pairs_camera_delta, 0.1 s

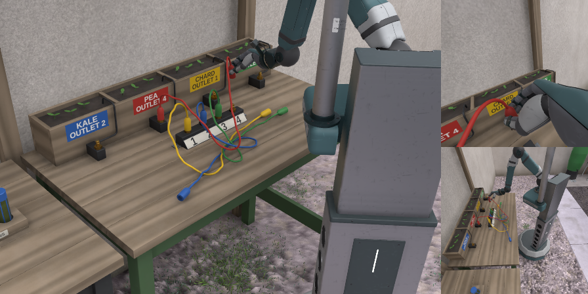R 41 -260 1797, -79 47 40, 9 -56 82, 16, tips 15 33 123, 21 63 126, 5 65 124. Base. Camera 1783, 1 -85 -53

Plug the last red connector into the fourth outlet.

position x=-1 y=+2 z=+12 rotation rx=-4.7 ry=+0.2 rz=+9.4 grip=-14 thumb thumb_x=+4 thumb_y=+26 thumb_z=-11 index index_x=-2 index_y=-25 index_z=-10 middle middle_x=+0 middle_y=-6 middle_z=-2 | base forward=+0 left=+0 turn_left=+0.0
